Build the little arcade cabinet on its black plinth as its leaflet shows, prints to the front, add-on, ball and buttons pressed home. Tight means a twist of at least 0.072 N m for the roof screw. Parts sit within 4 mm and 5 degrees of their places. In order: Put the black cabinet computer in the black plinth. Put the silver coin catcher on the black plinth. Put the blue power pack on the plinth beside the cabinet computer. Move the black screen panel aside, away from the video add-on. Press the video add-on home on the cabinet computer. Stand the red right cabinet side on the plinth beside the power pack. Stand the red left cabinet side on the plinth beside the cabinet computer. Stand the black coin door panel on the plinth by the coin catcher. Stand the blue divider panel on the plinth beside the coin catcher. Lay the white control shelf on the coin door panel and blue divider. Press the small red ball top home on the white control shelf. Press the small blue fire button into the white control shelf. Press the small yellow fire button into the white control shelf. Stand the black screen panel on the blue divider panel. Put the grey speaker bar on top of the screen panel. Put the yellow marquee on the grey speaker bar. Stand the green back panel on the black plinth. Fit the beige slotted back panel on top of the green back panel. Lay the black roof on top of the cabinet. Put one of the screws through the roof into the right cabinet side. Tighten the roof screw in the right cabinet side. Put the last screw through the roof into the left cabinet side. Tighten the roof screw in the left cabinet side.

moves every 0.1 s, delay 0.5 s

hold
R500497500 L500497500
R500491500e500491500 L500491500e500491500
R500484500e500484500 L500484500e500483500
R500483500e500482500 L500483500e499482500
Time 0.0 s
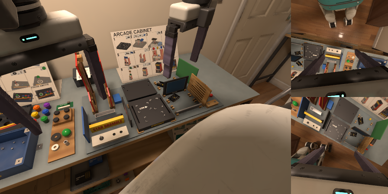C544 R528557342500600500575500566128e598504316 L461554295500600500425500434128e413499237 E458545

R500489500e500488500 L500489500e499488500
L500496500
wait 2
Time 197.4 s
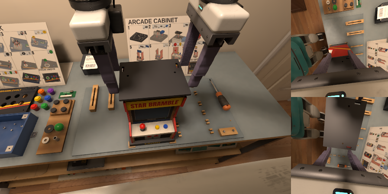C553 R529563316498600500490500600070e602499292 L479563311502600500490500599070e413486275 E492554

L510502501
R491500499
hold
hold
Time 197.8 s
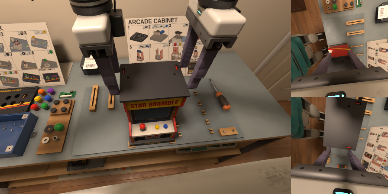C553 R529564316498600500490500599070e602500292 L480565311502600500490500599070e413487275 E492554

R495500499 L507500500
R499499500 L503499500
R503499500 L498499499
R507498500500499502500 L493497498
R511493498500498500500 L487490496
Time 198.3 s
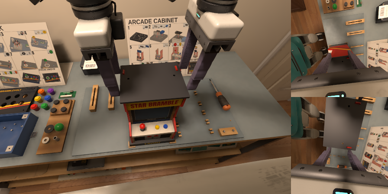C553 R529566316498600500490500599070e602500293 L479566311502600500490500599070e413487275 E492554

R515491496500497500500 L481485491
R525508494501494500500e521508485 L470497484500500501500
R533529492501492499460 L460514479500500502500
R536539491500491499460 L455522477499500502500
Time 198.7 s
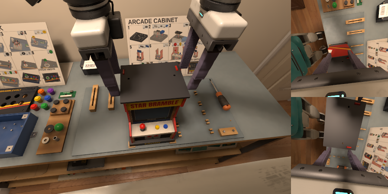C553 R530565316495600500490500599070e604501292 L479566311505600501490500599070e411487274 E492554

R536540491500491499460 L455523477499500502500
R537539491500491499500 L455523477499500503500
R537538491500491498460 L456522477
R537538491501491498500 L460519479499500502500e472516470
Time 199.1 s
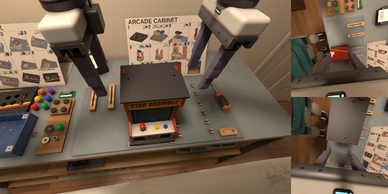C553 R537565315495600500484499599070e611503287 L470563307505600501490500599070e402487269 E492554

R536539491501491498500 L466517482499500502500
R536539491500491498500 L476512487
R537539491500491498500 L485508492
R537539492500491499500 L492504497500500502500
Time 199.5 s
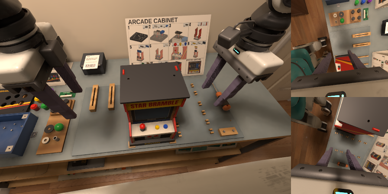C553 R553582311496600500471499596047e624516277 L451573297503600501490500599070e385494257 E492554

R536538491500491499500
R533534492501492498500
R527528494501493498500
R519520496500495499500
